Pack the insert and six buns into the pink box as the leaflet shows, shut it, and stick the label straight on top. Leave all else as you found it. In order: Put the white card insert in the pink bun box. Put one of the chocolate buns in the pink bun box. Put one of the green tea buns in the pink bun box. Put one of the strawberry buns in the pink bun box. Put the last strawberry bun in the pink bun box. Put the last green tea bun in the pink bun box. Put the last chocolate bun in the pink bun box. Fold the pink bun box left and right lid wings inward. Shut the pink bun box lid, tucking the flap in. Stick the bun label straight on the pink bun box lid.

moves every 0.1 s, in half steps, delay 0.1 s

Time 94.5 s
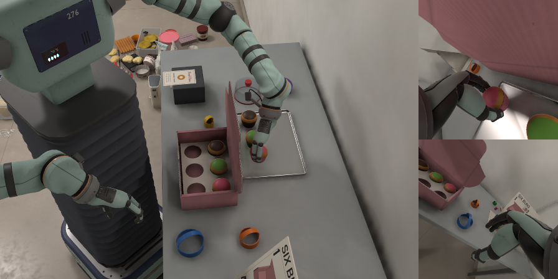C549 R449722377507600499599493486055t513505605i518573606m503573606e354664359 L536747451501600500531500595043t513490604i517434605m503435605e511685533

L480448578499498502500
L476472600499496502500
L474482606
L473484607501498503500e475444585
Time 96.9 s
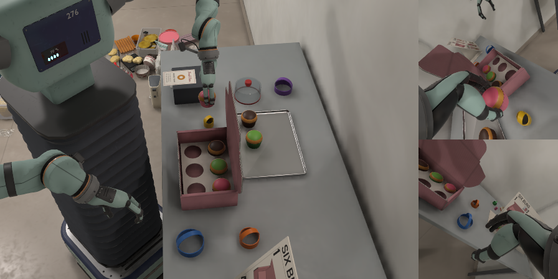C549 R449722377507600499599493486055t513505605i518573606m503573606e354664359 L497731486500600501481500598042t512489605i518435605m503435605e494659576

L478506453498464499500
L480506453498464499500
L479508455501464498500
L478510457501464498500
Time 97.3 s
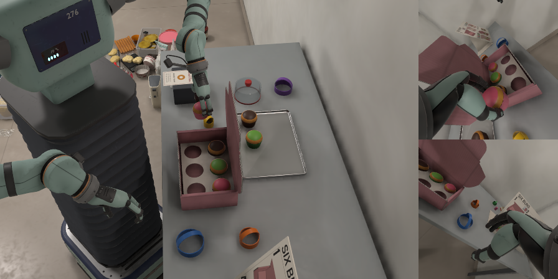C549 R449722377507600499599493486055t513505605i518573606m503573606e354664359 L494733477500600500458500591042t513489604i517435605m503436605e489680573

L478508457500464500500
L481508456500466500500
L481512456501466498500
L480514458501464498500
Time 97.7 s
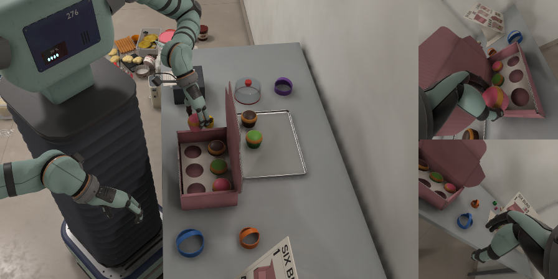C549 R449722377507600499599493486055t513505605i518573606m503573606e354664359 L489737465500600500432500574042t513489604i517435605m503436605e480706556

L482522465500470500500t499494500
L487538478500482500500e474528468
L493536491501492498500
L498518499
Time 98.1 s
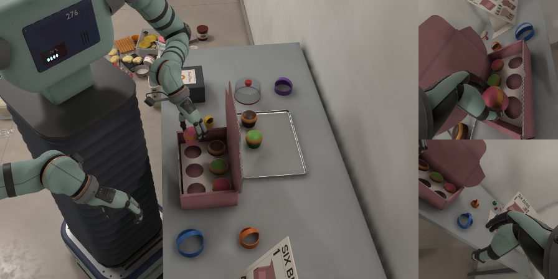C549 R449722377507600499599493486055t513505605i518573606m503573606e354664359 L487744459501600501422500562042t512490605i517435605m503436605e473714547

hold
hold
hold
hold
L501520503499498502500
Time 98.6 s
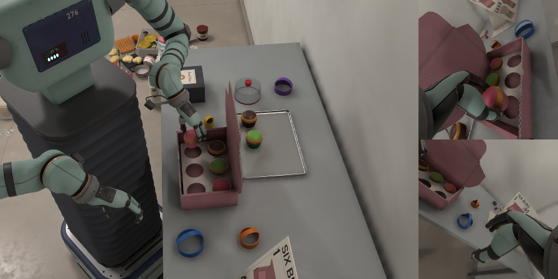C549 R449722377507600499599493486055t513505605i518573606m503573606e354664359 L487744459501600501422500562042t512490605i517435605m503436605e473714547

L504542501497496501500
L504552501
L499552502
L499542502e506496502
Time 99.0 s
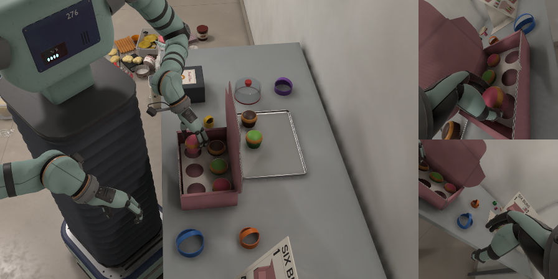C549 R449722377507600499599493486055t513505605i518573606m503573606e354664359 L487754459500600500420500561042t512490605i517435605m503436605e472714548

L499530502t501495500i500503500m500501500
L499514502t500498500i500501500
Lt500501500i500499500m500499500
Lt500501500i500499500m500499500
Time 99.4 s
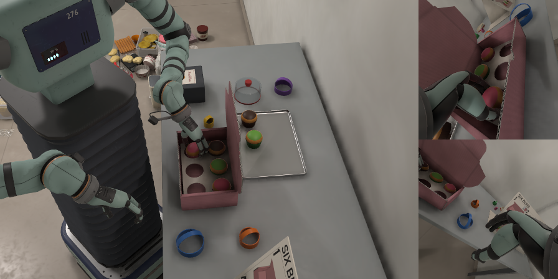C549 R449722377507600499599493486055t513505605i518573606m503573606e354664359 L487760459500600500420500561043t512490605i517434605m503435605e473714549

Lt500502500i500498500m500498500
Lt500502500i500497500m500497500
Lt500506500i500494500m500492500
Lt500507500i500493500m500491500
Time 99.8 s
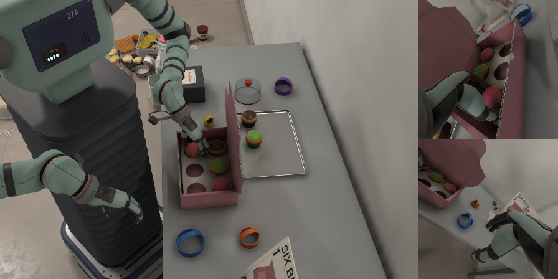C549 R449722377507600499599493486055t513505605i518573606m503573606e354664359 L487760459500600500420500561048t512492605i517431605m503433605e473714549

Lt500505500i500494500
Lt500502500
hold
Lt501499500
hold
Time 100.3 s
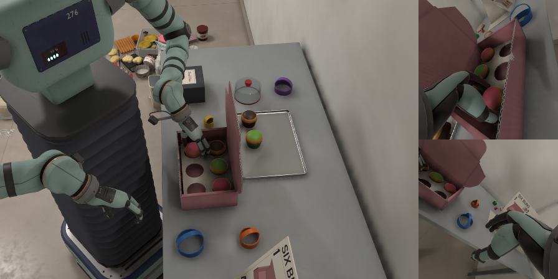C549 R449722377507600499599493486055t513505605i518573606m503573606e354664359 L487760459500600500420500561060t513497605i518425605m503425605e473714549

hold
L497470501
L496440505
L496426520500506500500e509488516
L500424539500512500500e524470537
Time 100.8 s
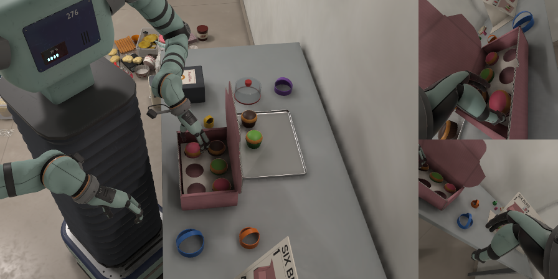C549 R449722377507600499599493486055t513505605i518573606m503573606e354664359 L487749461500600499422500562060t513497605i518425605m503425605e474713550

L514452568500522500500
L529484595502532501500
L537496609502536501500
L537500609500536500500t500501500i500499500m500499500
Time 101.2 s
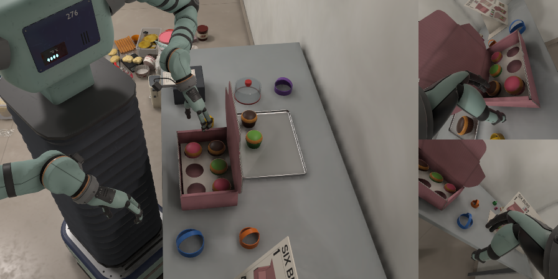C549 R449722377507600499599493486055t513505605i518573606m503573606e354664359 L492743479500600500437500577060t513497605i517425605m503425605e483689571

L536500605500536500500
L538498599500536500500
L547500589499536502500
L554500575499536502500t500501500i500499500m500499500
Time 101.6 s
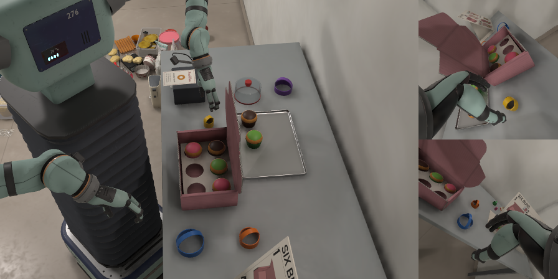C549 R449722377507600499599493486055t513505605i518573606m503573606e354664359 L501744501500600500461500592061t513498605i517424605m503424605e489655581

L550498541499526502500
L544498509499518502500
L541498495500514500500
L538496491500512500500
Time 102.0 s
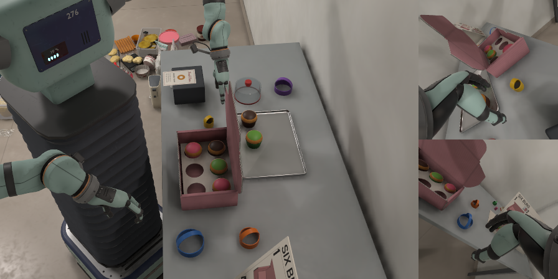C549 R449722377507600499599493486055t513505605i518573606m503573606e354664359 L512744506499600500477500597063t513499605i517423605m503423605e497644574

L537496489500512500500
L530494479500512500500
L522494472500510500500
L518496471500510500500
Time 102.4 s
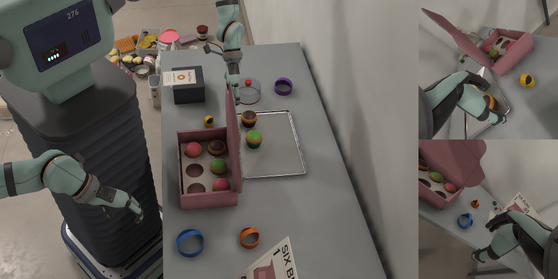C549 R449722377507600499599493486055t513505605i518573606m503573606e354664359 L519744502499600499485501599063t513499605i517423605m503423605e504641565

L518496471501510498500
L521496469501510498500
L524496456502514501500i500499500m500499500
L533494427502522501500
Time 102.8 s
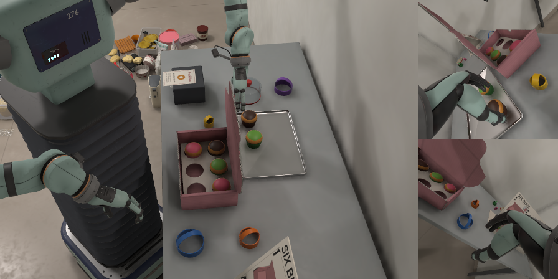C549 R449722377507600499599493486055t513505605i518573606m503573606e354664359 L524744494499600500494500600063t513499605i517423605m503423605e511640555

L542494405501528498500t500501500e547500398
Re503494499 L542494398501528498500e538508397
L534504413500524500500e530514407
L521520442500516500500e517530434
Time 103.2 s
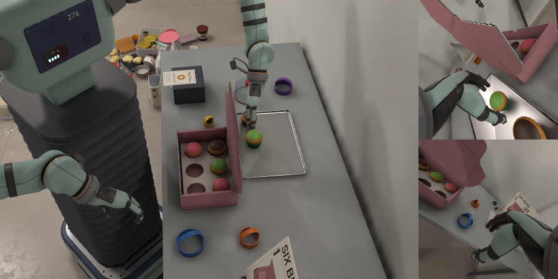C549 R450721377507600499599493486055t513505605i518573606m503573606e354663359 L534744474499600500514500599065t513499605i518422605m503422605e520641533

L507530471501508498500e509534461
L501514492499504497500
hold
hold
